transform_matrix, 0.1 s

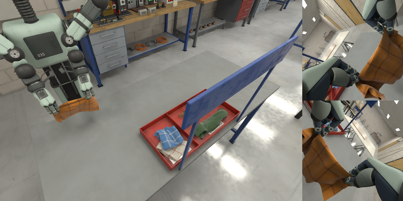R 471 -81 223, 0 0 -100, 99 16 0, 0, tips 12 30 106, 18 42 106, 3 44 106, -11 39 102. L 472 72 224, 0 0 -100, -99 14 0, 0, tips 13 -34 105, 19 -43 106, 6 -42 105, -11 -38 103. Base. Camera 1115 24 770, -58 39 -72, 57 82 -1
right matrix: -0.165 0.986 0.002 0.471 0.986 0.165 0.003 -0.081 0.002 0.002 -1.000 0.223; gripper: 0.000; thumb: 0.012 0.030 0.106; index: 0.018 0.042 0.106; middle: 0.003 0.044 0.106; ring: -0.011 0.039 0.102
left matrix: -0.144 -0.990 -0.003 0.472 -0.990 0.144 0.000 0.072 0.000 0.003 -1.000 0.224; gripper: 0.000; thumb: 0.013 -0.034 0.105; index: 0.019 -0.043 0.106; middle: 0.006 -0.042 0.105; ring: -0.011 -0.038 0.103
base: 0.000 0.000 0.000

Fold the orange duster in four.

right matrix: -0.165 0.986 0.006 0.464 0.986 0.165 -0.006 -0.087 -0.007 0.005 -1.000 0.181; thumb: 0.016 0.066 0.089; index: 0.016 0.023 0.097; middle: 0.004 0.033 0.101; ring: -0.010 0.038 0.102
left matrix: -0.145 -0.989 0.001 0.464 -0.989 0.145 -0.006 0.066 0.006 -0.002 -1.000 0.180; thumb: 0.017 -0.063 0.090; index: 0.016 -0.025 0.097; middle: 0.004 -0.033 0.100; ring: -0.011 -0.039 0.103
base: 0.000 -0.001 -0.001
